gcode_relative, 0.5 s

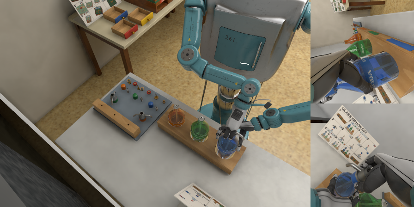R 445 116 987, 2 -1 -100, 99 -15 2, 33, tips 12 21 124, 24 69 125, 6 69 124. L 439 119 883, 81 -14 -57, 17 99 0, 90, tips 15 6 125, 21 -100 126, 4 -98 126. Base. Camera 970 132 1896, -46 -35 -82, -50 86 -9

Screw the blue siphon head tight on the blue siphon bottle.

T1 G91 G1 X-0.1 Y-0.3 Z0.0 A0.1 B0.0 C-5.4 S18.2
T1 M100 (thumb) 0.9 0.0 -0.9
T2 G91 G1 X0.0 Y0.0 Z0.0 A0.0 B0.0 C0.0 S74.3
